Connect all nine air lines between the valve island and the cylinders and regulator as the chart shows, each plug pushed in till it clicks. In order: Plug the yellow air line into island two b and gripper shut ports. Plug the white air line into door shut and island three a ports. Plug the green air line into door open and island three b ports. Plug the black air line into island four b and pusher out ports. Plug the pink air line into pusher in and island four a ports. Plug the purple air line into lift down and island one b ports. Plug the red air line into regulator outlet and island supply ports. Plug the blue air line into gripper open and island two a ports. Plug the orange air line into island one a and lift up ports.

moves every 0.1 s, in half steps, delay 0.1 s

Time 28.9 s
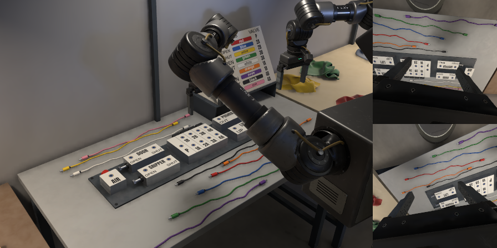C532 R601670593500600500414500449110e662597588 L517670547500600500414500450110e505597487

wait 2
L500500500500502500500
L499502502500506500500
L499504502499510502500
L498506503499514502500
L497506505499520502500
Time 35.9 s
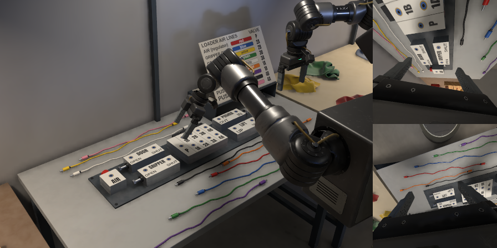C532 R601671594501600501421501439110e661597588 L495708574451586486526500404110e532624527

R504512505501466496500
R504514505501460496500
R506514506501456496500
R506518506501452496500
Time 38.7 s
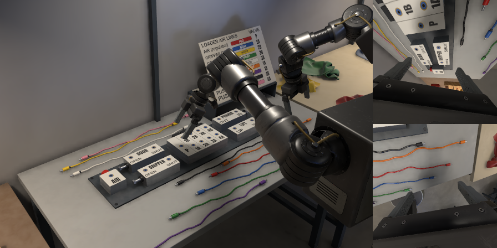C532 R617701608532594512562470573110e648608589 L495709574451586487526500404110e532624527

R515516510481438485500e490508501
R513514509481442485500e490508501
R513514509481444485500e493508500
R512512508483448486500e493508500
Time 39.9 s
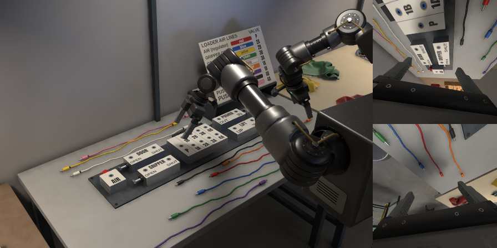C532 R624708612541590517466497594110e645612589 L494709574451586487526500404110e532624527

R503502502495488497500
hold
hold
hold
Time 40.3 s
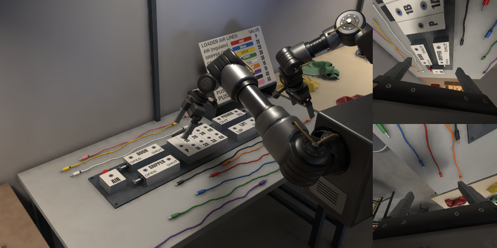C532 R624708613541589518461500592110e645612589 L495708574451586487526500404110e532624527

B501500502
B503500510
B506500523
R496500499500498500500 L497502498 B510500537
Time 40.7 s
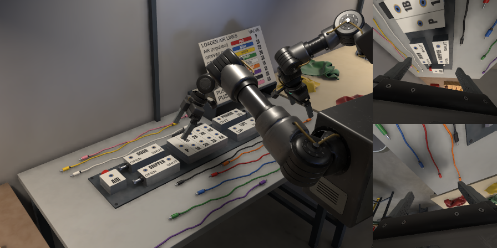C532 R619708613540590519459500591110e640612590 L491708570451586485529500404110e529624525

B513501550
R494500498 L493502496 B516501561
B518501567
B520501573
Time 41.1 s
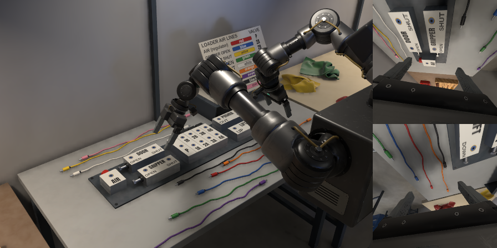C532 R590708613537589525443500582110e616612593 L471709549454586477545500411110e516624511

B521502578
R498500499 B521502577
B520501574
B519501568
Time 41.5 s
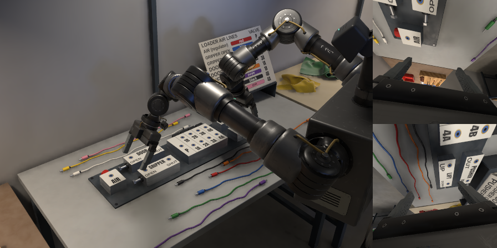C532 R552709605530589533426500568110e582612592 L451709516461586468563500423110e504624490

R504498501500500500500 B517501562
B514501552
L502498501 B511501540
B507500526
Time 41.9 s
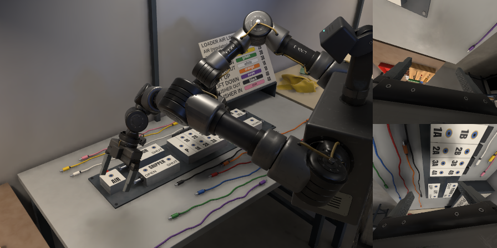C532 R526708594525589538416500554110e559612586 L441709490467586462575500434110e498624473

R503498502 L502498504 B504500512
R507500504 L506498506 B505500501
B513500495
B524500490
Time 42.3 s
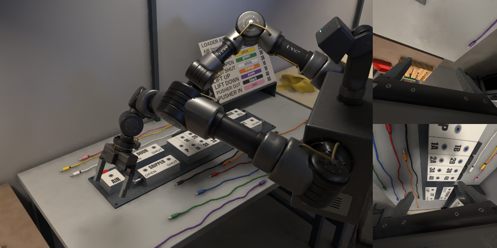C532 R525708595524589538416499554110e554612587 L440708490467586461576500435110e495624473

B535500485
B544499481
B552499478
R502500504 L499500504 B559499476
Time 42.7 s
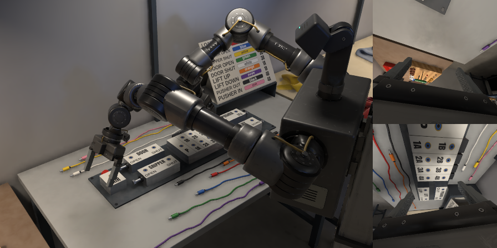C532 R514708608526589537419500558110e544612598 L424709507465586463572500431110e479624487

B562499476
L499500502 B565498474
B564498474
R500500500 B564499475
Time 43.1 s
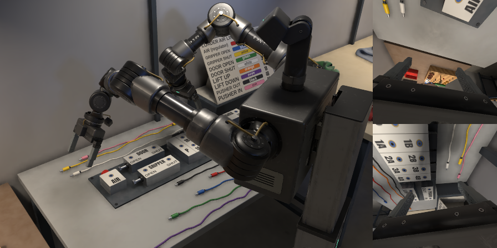C532 R499709631529589534424500565110e530612616 L400709538462586466566500425110e457624510

B559499478
B554499478
B546499481
R502498497 L502496497 B536499486
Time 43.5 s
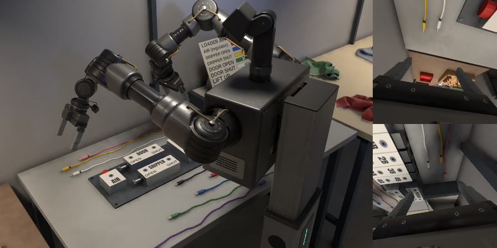C532 R488709648531589532428500569110e518612632 L384709561460586468562500422110e439624531

B525500490
B515500495
hold
L505498496
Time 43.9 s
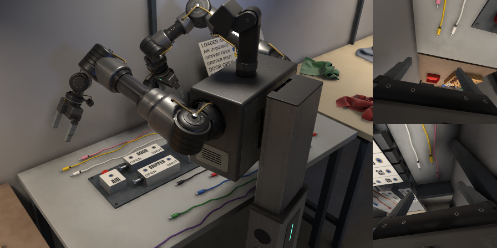C532 R486709652532589532429500570110e514612637 L381709566460586469561500421110e433624538

hold
hold
hold
R506498494501500498460 L499502502499500502460
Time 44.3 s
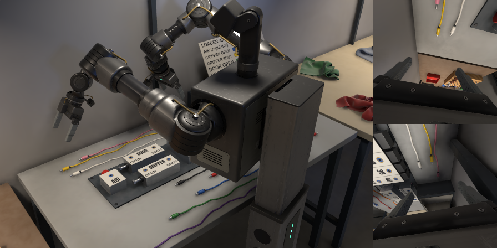C532 R486708651531589532429500570110e514612637 L381709566460586469561500421110e433624537

R516496487504500498460e499486490 L500504500498500503460
R529504478506500494460e493484481 L502514501496500507460
R536518474507500493460e486498481 L502528501493500510460
R535546472509500489460e473526483 L501548503491500511460
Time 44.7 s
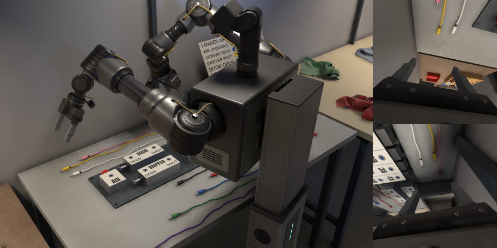C532 R491709647534587535429500570064e513610634 L381711566456583466561500421076e435627540

R526568481510500488462 L498564503490500512460
R507584500511500486500 L496572502489500514465
R488586518513502487500 L496574499490502515500
R474578529512500489500 L497568498491502513500
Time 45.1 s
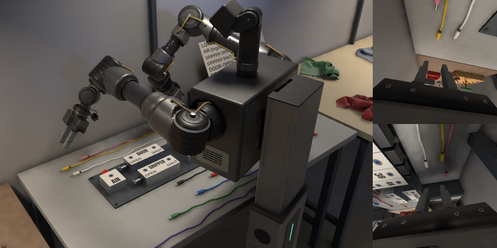C532 R493725647542580542429500570026e504624629 L381725567449576460561500421026e439641547

R468562534511500490500 L495558497492500512500
R471542529 L498542496495500508500
R479524522505500496500 L499526497497500505500
R490510512 L501510498498500503500
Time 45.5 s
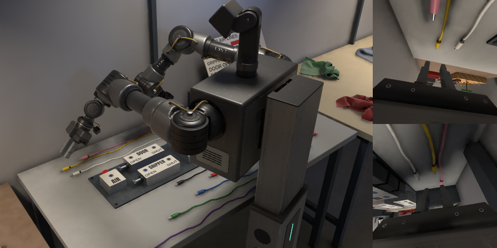C532 R487735653547576546429501571026e498637624 L380735566444571457561500421026e441653550

hold
L500500500
hold
hold
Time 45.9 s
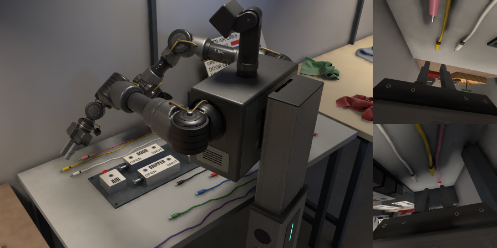C532 R488735653546575546429500571026e497639623 L380735566444571457561500421026e442654550

hold
R505488496 L500494500
R513476492500502500500 L500486500501500498500
R524462482500504500500 L500478500502498497500
R531460475500506500500 L500472500503498495500
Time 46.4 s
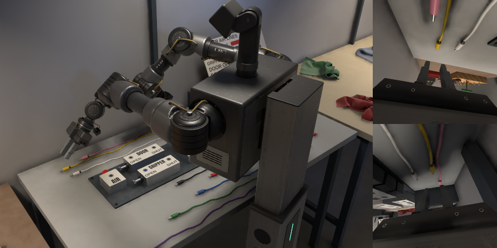C532 R490731651547576546430500571026e499634625 L380733566445572457561500421026e441652550

R525472480500508500500e509464504 L498480499503498495500
R513494492500510500500e501490498 L497492498505498496500
R490520508500510500500 L497512498505498496500
R474538519498510499500 L496522499503498495500
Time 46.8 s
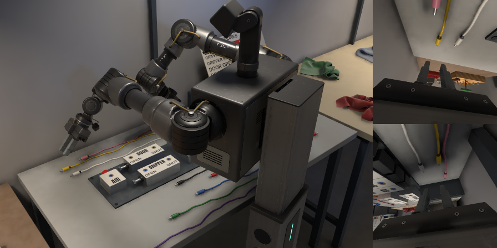C532 R493728649549576544434499575026e499632625 L380730566447574459562500422026e439649548

R471538522 L498526499
R477526516500504500500 L499518502
R489512510 L503510499
L503502499
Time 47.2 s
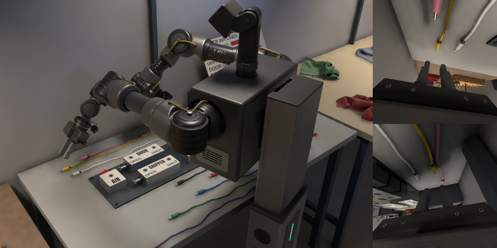C532 R488735653551576541437500578026e497641623 L379735566449576459563500422026e440653548

hold
hold
hold
R502508501500500500495 L500508500500500500495
R502518501500502500500 L500518500
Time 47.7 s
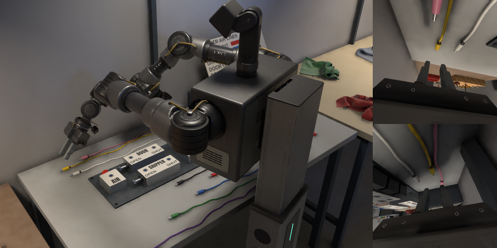C532 R487735653551576541437500578026e497641623 L379735566449576459563500422026e440653548

R502534501 L500534500
R502544501500502500505 L498544499500498500500
R504546501 L498546499
R504540498 L500540500
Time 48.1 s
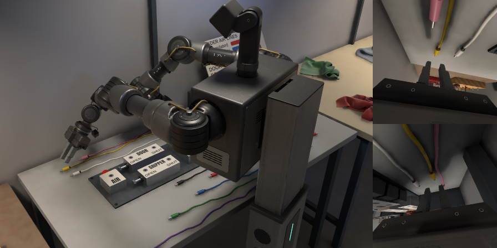C532 R488743653552576540438500579021e497649623 L379743566450576458563499423021e442662549

R506530494 L500528500
R505518492 L501518498
R508512488 L500512500
R507510490 L500510500
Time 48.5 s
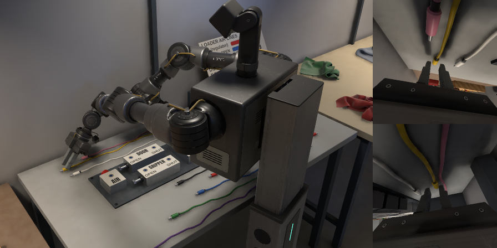C532 R489748652551576540438500579021e497653623 L379748565450576458563500423021e445668550

R506512494 L502512501
R504514498500502500500 L500512500
R501512498 L500512500
R501508498 L500508500
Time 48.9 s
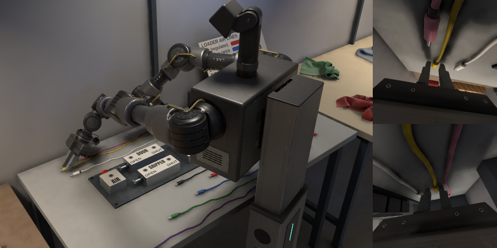C532 R490750651552575540439500579021e497655623 L379750565450576458563500423021e447673550

L500504500
R500506500
hold
R500506500500498500479 L500504500500500500479
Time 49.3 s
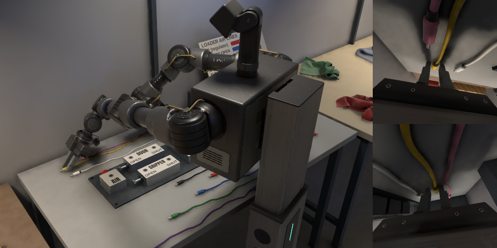C532 R490750651552575540439500579021e497655623 L379750565449575458563500423021e448674551

hold
hold
hold
hold
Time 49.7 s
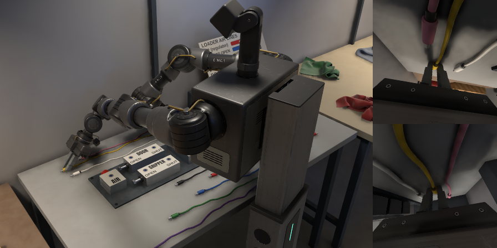C532 R490750650552575541438500579012e497655623 L380750565449575458563500423012e448674551

hold
hold
hold
R496494502 L499492502
R496480499499500502500 L502480504
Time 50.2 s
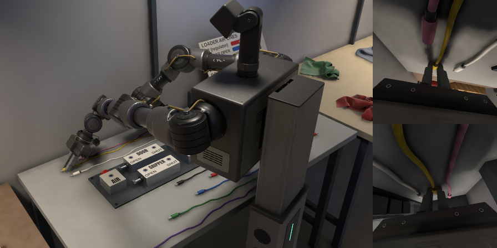C532 R490750651552575541438500579012e497655623 L380750565449575458563500423012e447673550

R494460494497500505500 L509460504504500498500
R497446486495500508500 L523446501507498493500
R500442478489500514500e524418537 L538438501514498485500
R502448471482502520500e538414551 L550444499518498480500
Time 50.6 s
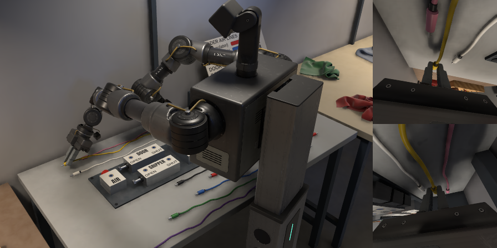C532 R489741648547580538438499578012e500643628 L383741566453579462564501423012e436656545

R507458467479502525500 L563454498524498475500e437398432
R511470464476500530500 L575466494527496470500e444406428
R517476463475500531500e582456587 L586472489528496468500e451412425
R520476463474500533500 L591478488528496468500e456434421
